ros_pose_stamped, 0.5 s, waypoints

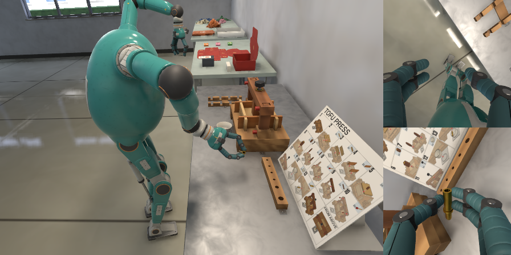R 367 -456 843, 79 -32 -53, -61 -34 -72, 9, tips 0 -12 145, 12 13 146, -12 13 146. L 310 331 1070, 1 0 -100, 51 -86 0, 56, tips 0 37 146, 12 -36 147, -12 -36 146. Base. Camera 0 -1159 1418, 20 84 -51, 96 -26 -5
right_pose: {position: {x: 0.3668, y: -0.4561, z: 0.8427}, orientation: {x: -0.673, y: 0.557, z: -0.464, w: 0.149}}
right_gripper: {position: 0.0086}
right_thumb: {thumb_x: 0.0000, thumb_y: -0.0123, thumb_z: 0.1452}
right_index: {index_x: 0.0115, index_y: 0.0135, index_z: 0.1464}
right_middle: {middle_x: -0.0115, middle_y: 0.0134, middle_z: 0.1461}
left_pose: {position: {x: 0.3098, y: 0.3309, z: 1.0701}, orientation: {x: -0.965, y: -0.262, z: -0.004, w: 0.002}}
left_gripper: {position: 0.0559}
left_thumb: {thumb_x: 0.0000, thumb_y: 0.0369, thumb_z: 0.1456}
left_index: {index_x: 0.0115, index_y: -0.0359, index_z: 0.1468}
left_middle: {middle_x: -0.0115, middle_y: -0.0361, middle_z: 0.1464}
base: {forward: 0.0000, left: 0.0000, turn_left: 0.000}

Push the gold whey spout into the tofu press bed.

right_pose: {position: {x: 0.3667, y: -0.3303, z: 0.8369}, orientation: {x: -0.452, y: 0.828, z: -0.257, w: 0.210}}
right_gripper: {position: 0.0000}
right_thumb: {thumb_x: 0.0000, thumb_y: -0.0004, thumb_z: 0.1398}
right_index: {index_x: 0.0115, index_y: 0.0039, index_z: 0.1427}
right_middle: {middle_x: -0.0115, middle_y: 0.0061, middle_z: 0.1435}
left_pose: {position: {x: 0.3100, y: 0.3310, z: 1.0701}, orientation: {x: -0.965, y: -0.262, z: -0.004, w: 0.001}}
left_gripper: {position: 0.0562}
left_thumb: {thumb_x: 0.0000, thumb_y: 0.0378, thumb_z: 0.1456}
left_index: {index_x: 0.0115, index_y: -0.0360, index_z: 0.1468}
left_middle: {middle_x: -0.0115, middle_y: -0.0358, middle_z: 0.1464}
